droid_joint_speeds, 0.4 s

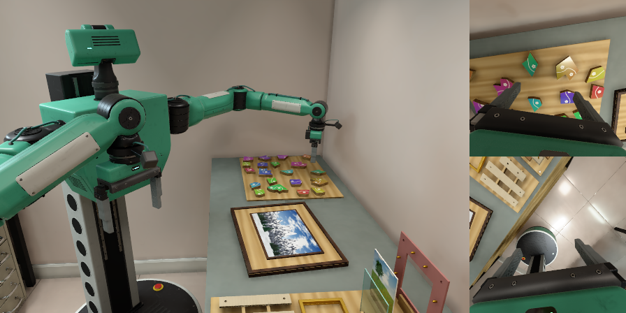R joints 85 49 -58 123 -77 115 -104, 447 -224 293, 0 -1 -100, 0 -100 1, 110. L joints 82 93 -86 80 92 -87 9, 418 751 121, -3 -2 -100, 37 -93 1, 110. Torso joints 557. Base. Camera 981 -581 638, -57 75 -35, 80 60 -1

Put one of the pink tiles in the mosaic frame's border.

[0.00, 0.00, 0.00, 0.00, 0.00, 0.00, 0.00, 0.00, -0.15, 0.30, -0.10, -0.19, 0.14, 0.25, -0.35, 0.00, 0.000, 0.000, 0.000, 0.000]
